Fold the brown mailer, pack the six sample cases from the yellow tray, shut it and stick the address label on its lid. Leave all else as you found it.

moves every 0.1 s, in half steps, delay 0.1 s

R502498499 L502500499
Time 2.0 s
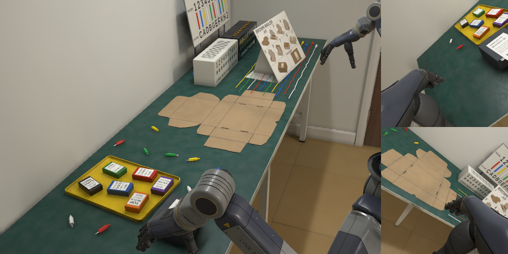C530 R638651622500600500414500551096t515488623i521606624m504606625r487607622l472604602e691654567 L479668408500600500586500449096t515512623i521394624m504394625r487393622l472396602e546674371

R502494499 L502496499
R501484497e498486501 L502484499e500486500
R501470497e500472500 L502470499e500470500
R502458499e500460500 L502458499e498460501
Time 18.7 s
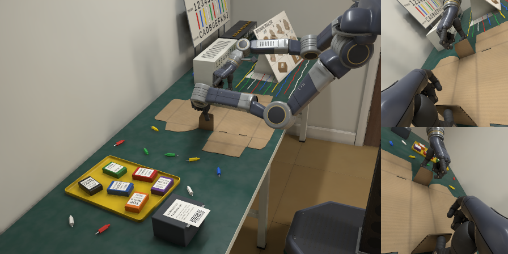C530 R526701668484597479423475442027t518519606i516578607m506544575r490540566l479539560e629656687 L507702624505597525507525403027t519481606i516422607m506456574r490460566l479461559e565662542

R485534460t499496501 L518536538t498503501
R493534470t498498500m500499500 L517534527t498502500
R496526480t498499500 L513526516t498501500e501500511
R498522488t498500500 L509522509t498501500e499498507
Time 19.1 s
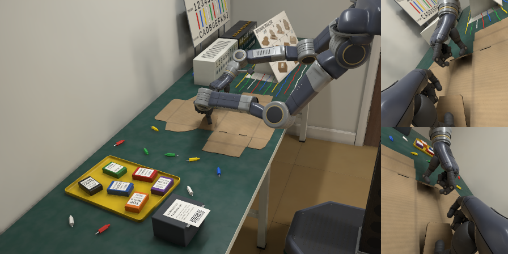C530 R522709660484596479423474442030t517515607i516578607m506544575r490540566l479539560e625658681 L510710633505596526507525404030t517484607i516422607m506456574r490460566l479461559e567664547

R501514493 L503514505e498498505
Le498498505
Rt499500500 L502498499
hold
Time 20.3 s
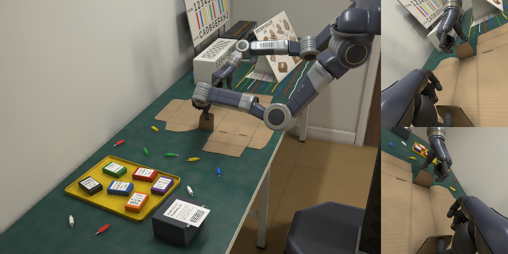C530 R527697668483596479423474441029t515517607i516578607m506543574r490540566l479539560e629656686 L506698622504596526508526404030t516484607i516422607m506456574r490460566l479461559e566663541

R589480499505492497500 L561478437496508502500
R601498488505490497500 L576498435495510503500
R602506487505488497500 L581506435492512502500e559532463
R600516486505488497500 L580516438492512502500e563530470
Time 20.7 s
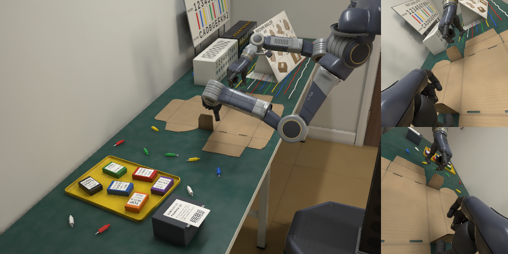C530 R546693669485597482426477436029t515516607i516578607m506543574r490540566l479539560e644661689 L519693608503597523503523403030t516484607i516422607m506456574r490460566l479461559e575669532

R598526487505488497500 L576526438494512501500
R594536489507488496500e570532469 L574536439494512501500
R593542490507490496500e567530461 L571542438494510501500
R591544491505490497500e563532449 L572546440494510501500
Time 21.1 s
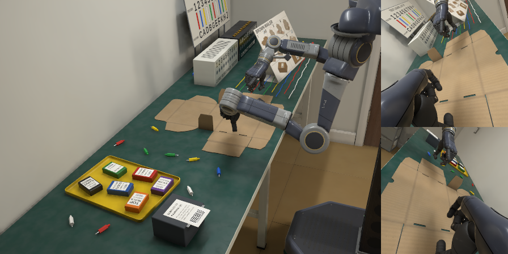C530 R567699666488598486432482429029t515516607i516578607m506543574r490540566l479539560e661669683 L535699594503598519494519402030t516484607i516422607m506456574r490460566l479461559e592676527

R586546491505490497500e557530441 L569546442494510501500
R572548490505492497500 L556548453494510501500
R553548492503494496500 L544550467496508500500
R527544495501494497500 L525546484
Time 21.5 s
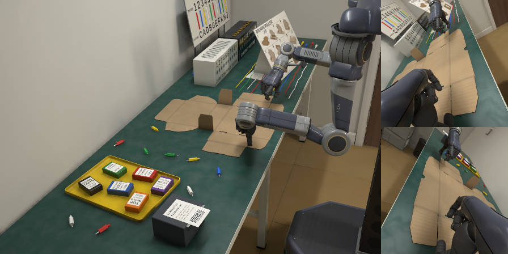C530 R586710664490599489436485425029t515516607i516578607m506543574r490540566l479539560e675677667 L549711581502599515487515402030t516484607i516422607m506456574r490460566l479461559e613682535

R509538495 L510536497498502501500
R500522491 L504522507
R498506488 L507508512
R497500486 L508502514
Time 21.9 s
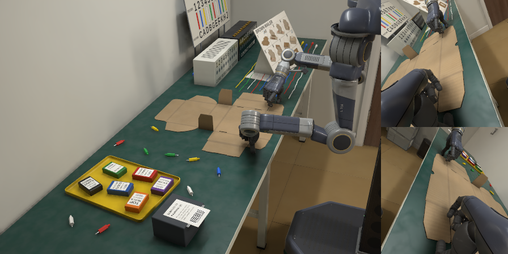C530 R586715663491599489437486424029t515516607i516578607m506543574r490540566l479539560e675678664 L550716582502599514487514402030t516484607i516422607m506456574r490460566l479461559e615683538

R495498487t501500500 L507500512502500499500t500499500
R497492490493500504500 L508494510507500496500
R498486492485500506500 L506486506514500492500
R499478494481500508500t501503499 L504478507519500492500
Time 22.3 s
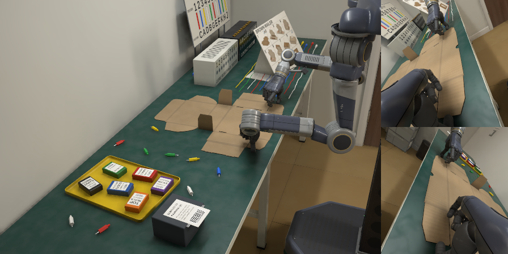C530 R586714662489598486437482424032t515513608i516578607m506543574r490540566l479539560e675678664 L551715583503599516487517402032t515486608i516422607m506456574r490460566l479461559e616683538

R500470491483500507500t501504498 L505472509519500492500t502496498
R497466486489500504500 L509466513
R494462476t502505498 L513462520505500497500t502495497
R489458467t502505498 L516460530
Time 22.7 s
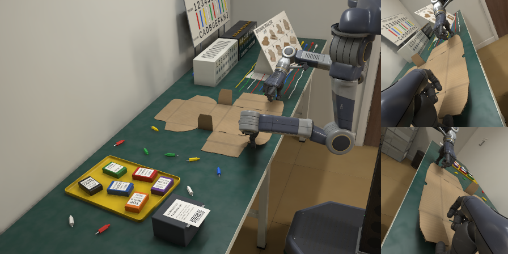C530 R585708661486596478438474426031t515514607i516578607m506543574r490540566l479539560e675678665 L551708584507597525488526404032t515486608i516422607m506456574r490460566l479461559e614683536

R485460460498500501500e494498506 L519462540t502495498
R483468452e493500504 L524468548t502496498
R480480447t502502499 L525478555
R476504440 L527504563t502500499
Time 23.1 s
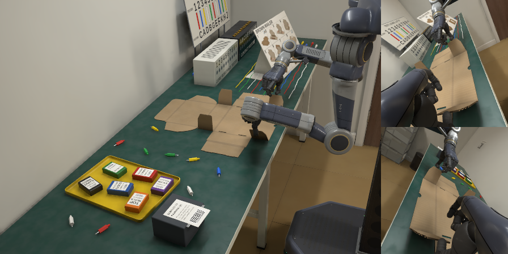C530 R582698654486596478438474426026t515519606i516578607m506543574r490540566l479539560e674677667 L554699591507597525488526404026t515480605i516422607m506456574r490460566l479461559e613682536

R473526435t502498500 L528528567t502502501
R473544437t502495502 L527542565t501505502
R475548445t502491503 L521530555t501504501
R483532457t501495501 L517532539t500503500
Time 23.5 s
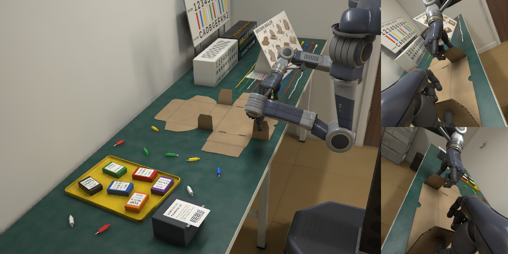C530 R576703641486596477438473426027t517519606i516578607m506543574r490540566l479539560e670679663 L560703604508596526488527404029t517482606i516422607m506455575r490460566l479461559e617683540

R491536471t500496501 L513538525
R494530481 L511530517t499502500
R496522489t499498500 L508524510
R499514494t499499500 L503512505
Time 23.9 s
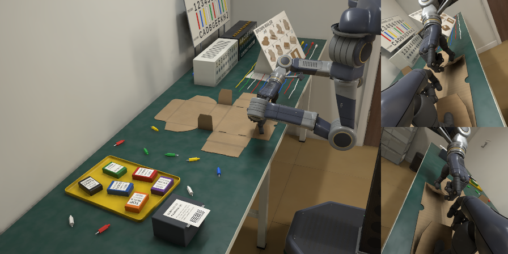C530 R574711635486596477438473427031t517515607i516578607m506543574r490540566l479539560e669681658 L563711610508596526488527404030t517484607i516422607m506456574r490460566l479461559e621683543

Lt499501500
Rt499500500 L502500499
hold
Rt499501499
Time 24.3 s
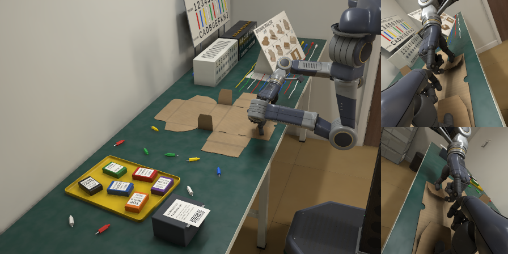C530 R574711635486596477438473427031t516514607i516578607m506543574r490540566l479539560e669681658 L563712610508596526488527404030t516485607i516422607m506456574r490460566l479461559e621683544

R503494501e502498508 L499494498
R502480504t499501499e502496512 L496480493500502500500
R506464511500502500500e501496515 L493466483
R513454527e504494520 L487454468t500500499
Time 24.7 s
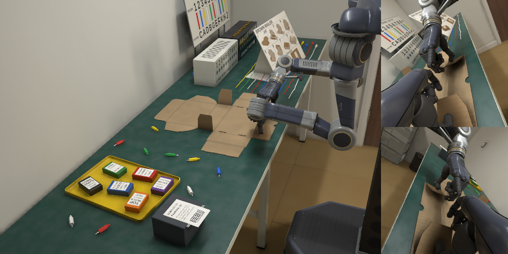C530 R574707636485596477437473427029t515516607i516578607m506543574r490540566l479539560e670680660 L562708608508596526487527405031t516485607i516422607m506456574r490460566l479461559e619683542

R517446543e504490532 L478446455t500499499
R515438556t501500500e499482553 L468438449t500499500e446494452
R508440564e494476567 L458440448
R495460578504500498500 L440460449496502502500
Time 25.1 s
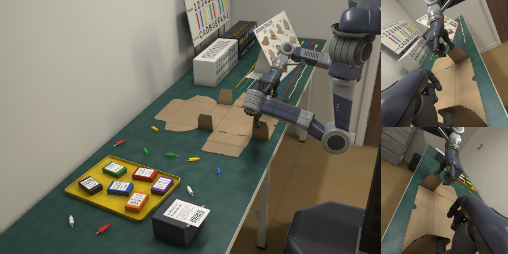C530 R577696646485596477437473427029t516516607i516578607m506543574r490540566l479539560e670678666 L556697599508596526487527405029t516484607i516422607m506456574r490460566l479461559e612682536

R487484589507498496500 L424482448493502504500
R484500595510498497500 L418498447493502504500
R485510597510500497500 L420508446493500504500
R488520595507500496500 L423520446491500505500
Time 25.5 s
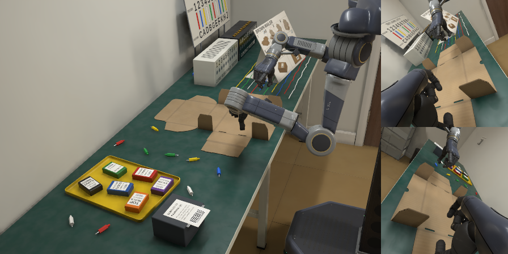C530 R574693666488598482437478425029t516516607i516578607m506543574r490540566l479539560e666671681 L539693588506597521485522404030t516484607i516422607m506456574r490460566l479461559e595677525

R492534589507498496500e482470537 L428534448491502505500
R492552577508498498500e483476527 L435552451493500504500
R494562567506500499500 L445562457495500503500
R496564550506500499500 L459564468495500503500
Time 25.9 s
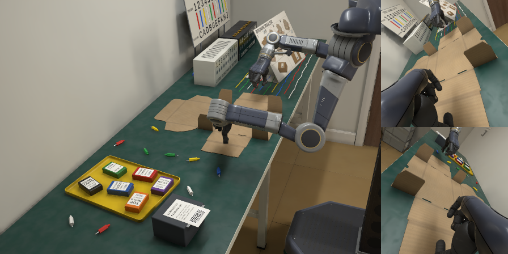C530 R572702685490599487437484424029t516516607i516578607m506543574r490540566l479539560e662665689 L523703577504599516485516403030t516484607i516422607m506456574r490460566l479461559e585671520

R498558533 L475558479
R501546513 L489546492
R499532498 L501532502
R499516489 L507516508e502502499
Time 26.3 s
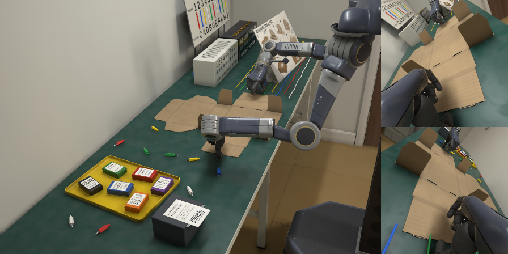C530 R571714691491599489437485423029t516516607i516578607m506543574r490540566l479539560e659665689 L518715573503599514484514402030t516484607i516422607m506456574r490460566l479461559e582669521

R497504486 L508504511
R495498487 L508500514
R495496487498500501500 L507498512502500499500
R499492489490500503500 L508494510510500497500
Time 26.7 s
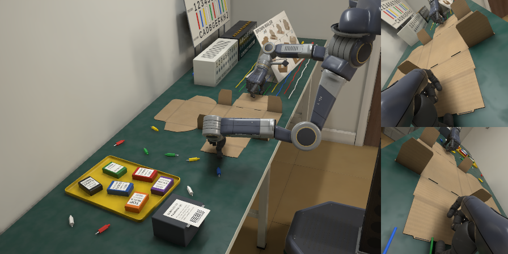C530 R570715689491599489437486423031t516515607i516578607m506543574r490540566l479539560e659666688 L519716575502599514484514402031t516485607i516422607m506456574r490460566l479461559e582670521

R500484491485500506500 L506486506515502494500
R498478492483500507500t500503498 L506478506519502492500t501497498
R499472489483500507500t501504498 L507472508517500493500
R496466484t501505498e500496504 L509466513t502496498
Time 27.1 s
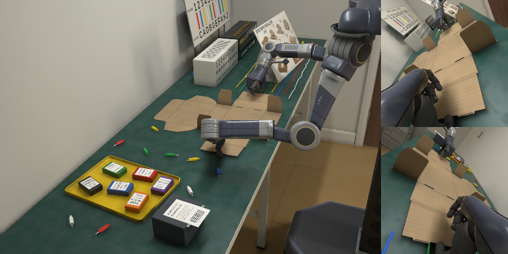C530 R570712689487597480438476425032t515513608i516578607m506543574r490540566l479539560e659666688 L519712576507597524485524404032t515487608i516422607m506456574r490460566l479461559e582670521

R494464476t501505498e501494506 L512462521t502496497
R489464467 L516462530t502495498
R485464460t502505498 L520466537t502495498
R483470452t502505498 L523472547
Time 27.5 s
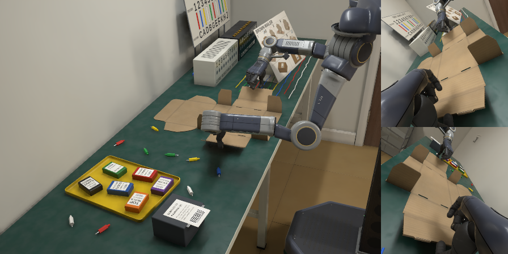C530 R569703686486596478438474426030t515515607i516578607m506543574r490540566l479539560e659665689 L520703579507597525485526405030t515485607i516422607m506456574r490460566l479461559e581669521

R479482445 L526484552503500496500
R475502438 L529502562
R477514442t501499500 L528516560t501501500
R485518465t501496501 L517518536t501503501
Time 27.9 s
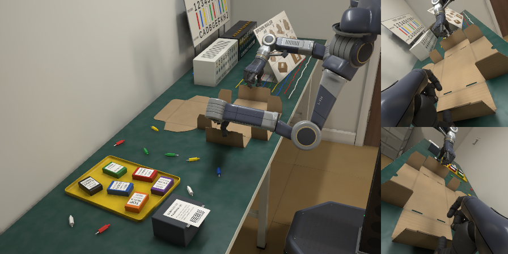C530 R564698675485596478438473426023t516523604i516578607m506543574r490540566l479539560e657666688 L526700590508596525485526405026t517480605i516422607m506456574r490460566l479461559e582671524

R496516489498500501500t501493502 L504502511t500503500
Rt500493502 L504498503t500502500
Rt500495501 Lt499502500
hold
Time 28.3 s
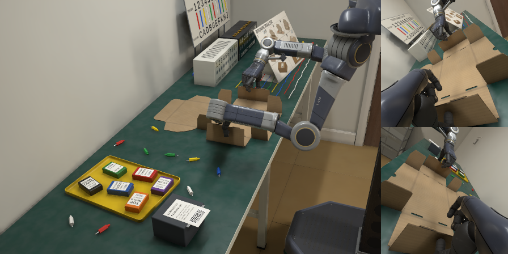C530 R562701673485596477438473426029t517516607i516578607m506543574r490540566l479539560e657667686 L526701593508596526485527405029t517483606i516422607m506456574r490460566l479461559e584672525

R503498496t500498500
Lt500501500
R503500496t500500499
hold
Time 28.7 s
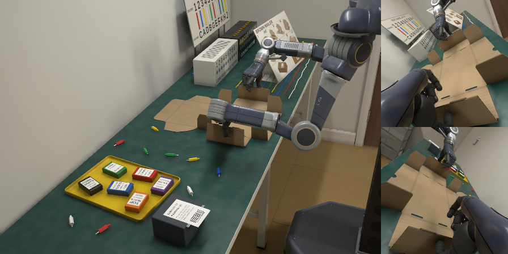C530 R562700672485596477438473426031t516514607i516578607m506543574r490540566l479539560e657667686 L526701593508596526485527405030t516484607i516422607m506456574r490460566l479461559e584672525

Rt500501499
hold
Rt499499501i499502502 Lt500502501i499498502
R502500499498498501500t499492511i499510515 L502502499503500501500t500509510i499490514
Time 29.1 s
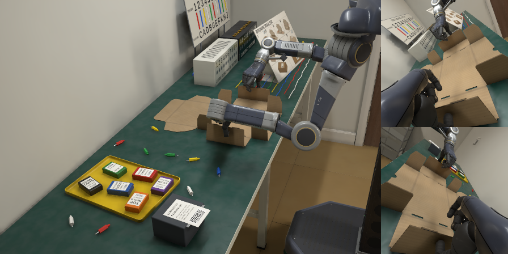C530 R563700672485596477438473426030t516515607i516578607m506543574r490540566l479539560e657667686 L527701593508596526485527405030t516485607i516422608m506456574r490460566l479461559e584672525

R499504498496498505500t498484517i499516518 L500504500507502501500t499517517i499485517
R499506498495498507500t493479513i500516513 L500504500509504500500t499522514i500484513
R500506500494498506500t498486506 L500504500507504501500t500514506
R500504500494498506500t502495501i500505500 L500506500507502501500t501504501i500494500
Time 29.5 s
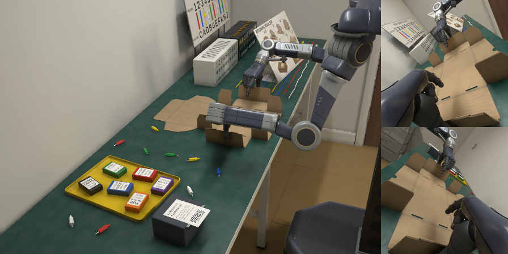C530 R562701672482595474441468426061t511494624i515598626m506543574r490540566l479539560e657668685 L526702593509595530483532407062t514507624i515403625m506456574r490460566l479461559e584672526

R500504500494496506500t505501500 L500504500509502500500t502499501
R500506500494496506500t504502500i500502499 L499504498509502500500t502498501
R500506500495498507500 L497504499509504500500t501497501
R499504498495498507500 L498506501507504501500
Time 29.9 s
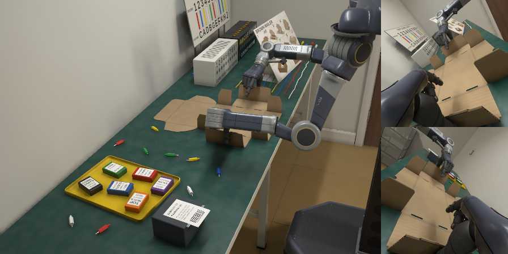C530 R562703672479593469444463426064t515493624i515600625m506543574r490540566l479539560e656668684 L526703593510593536482537409066t516508624i515399625m506456574r490460566l479461559e584672526

R499504498494498506500t501502501 L500506500507502501500
R499506498494496506500t501503501 L500504500509502500500
R499506498494496506500 L500506500509504500500t499499500
R499506498496498505500t500504501 L500506500507504501500
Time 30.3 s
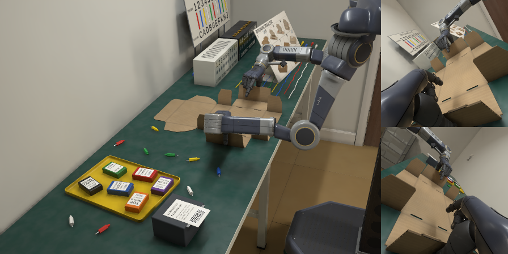C530 R561704672476590464447457427065t516492624i515601625m506543574r490540566l479539560e655669683 L525704593511590542480543412064t516507625i515399625m506456574r490460566l479461559e583672527

R499506498494498506500t500505501 L500506500507502501500t499500500
R500504496496498505500 L501502502506502499500
R499500494t500505501e498496505 L502500504
R498492492t500505501 L505492504e496496493
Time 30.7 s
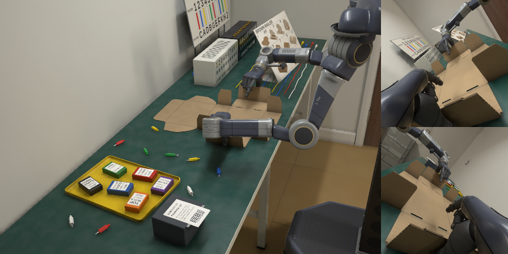C530 R561704671473588461450453427064t516492624i515601625m506543574r490540566l479539560e655669683 L525705594512588546478547415064t515507625i515399625m506456574r490460566l479461559e582672527

R498484492 L506484506t499500500
R499474489t500506501 L506474506
R498468488 L505468509t500497500
R496460484 L508462514
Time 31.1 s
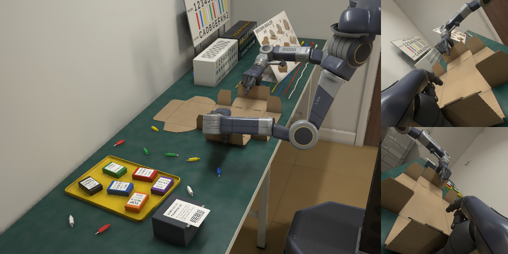C530 R560701670473588462450453427064t516493624i515601625m506543574r490540566l479539560e655669684 L526701595512588545478547415068t514511623i515399625m506456574r490460566l479461559e582671526

R493452479t500504501 L512454521t501494501
R489452472 L515452528t501491502
R488454466 L517454532t502491503
R490468474 L513468525t502491502
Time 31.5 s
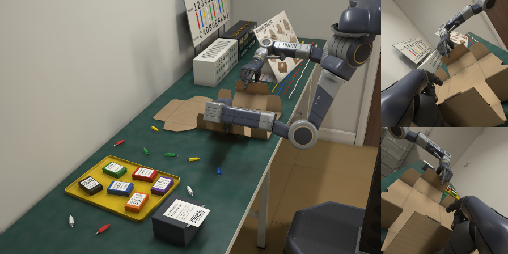C530 R558691665473588462450453427065t515491624i515601625m506543574r490540566l479539560e654668685 L528692600512588545478547414068t514510623i515399625m506456574r490460566l479461559e582671526

Lt502492502
R501496497 Lt502492502
Rm500501500
hold
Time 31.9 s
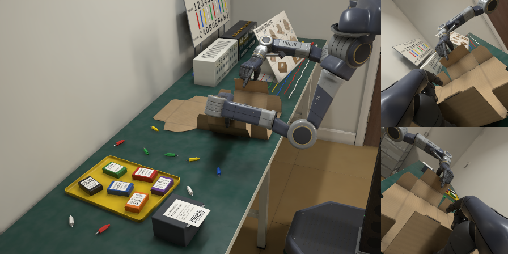C530 R557688663473588462450453427065t515492624i515601625m506543574r490540566l479539560e653668685 L529689602512588545478547414064t515507624i515399625m506456574r490460566l479461559e581671527

hold
hold
R511500519t500505502i500495501 L492500477t500497501i500505501
R519502542t500503501i500487498m500499500e507490517 L480500452t500499500i500513497
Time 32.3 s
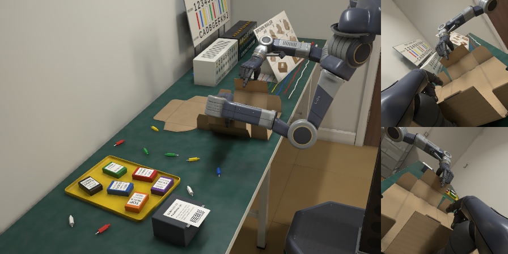C530 R557688663473588461450453427064t515493624i515601625m506544574r490540566l479539560e654668685 L529689601512588545478547415063t515505625i515399625m506456574r490460566l479461559e581672527

R526502563t500501500i500487495e508484523 L472498429500498500500t500502500i501513495
R537502571500498500500t500498500i500489489e511484519 L468490422i501512488
R559498545500496500500t500499500i501490488e530498504 L479456445t499500500i501509490
R580498513502496499500t500511501i501493501m500500499r500500499l500500499e550516487 L496424484t500488502i500507503m500500499r500500499
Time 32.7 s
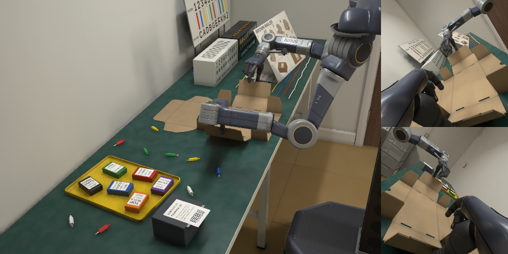C530 R564689677473588461451453427055t515494624i515583617m506543574r490540566l479539560e656665688 L522687587512588546479547414055t515507625i516417617m506456574r490460566l479461559e579669523

R593498486504494498500t500503500i500501500m500501500r501500500l501500500e561526469 L517436536t500498500i499498501m500501500r501500500
R596496470504494498500t500507499i500499493r501500500 L538466577t500493499i500501493m500500501
R593496461503494496500t500506495i500500492r500500501 L547494598496496500500t500496496i500499492m500500501e511516524
R586500453500492496500t500509491i501498493r499500500 L546508596488488500500t500493494i501502493
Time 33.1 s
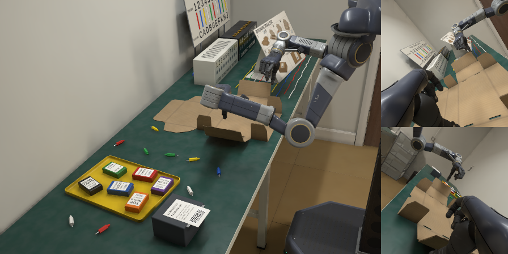C530 R584688673475589462453455424045t515501625i515579611m506544574r491540566l479539560e669671681 L527676597511589545479546414045t515499625i515421612m506457574r491460566l479461559e577668524

R564504433498490492500t500512485m500499500 L541524580481482499500t500492489i500501497
R538510415496490489500t501516491i501494498m500499499r500500499l500500499 L537538564478476501500t501486487i500502500
R516514405493490488500t501518499i502486495m500500497r500500497l500500498e499522444 L533542552476474502500t501481496i501511496m500500497r499500498l500500499
R501516402493490488500t500499499i500501500m501500500r500500501l499500500e492518452 L531542549475474500500t499503501i500500499m500500499r499500500l500500501
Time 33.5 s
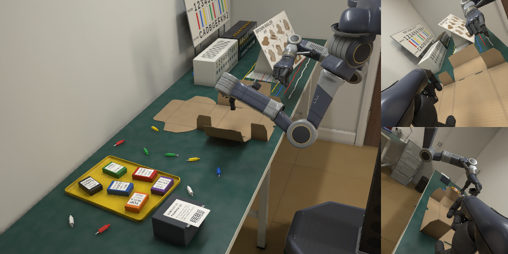C530 R596690655484589458456455422022t516521613i517572606m506543573r490540565l479539559e675679662 L536684614505595530495530405026t516482612i516425609m506456574r490460566l479461559e583673529

R492518402493492488500t500495495m500500501r500500501l500500501e487514452 L530542550475474500500t500502495l500500501
R490524407492492489500e487512452 L531542549475474500500t500504493i499494501m500500501r500500501
R487538430493494492500t500498496 L531546549473474501500m500500501
R485552456497496495500 L529552545475476500500
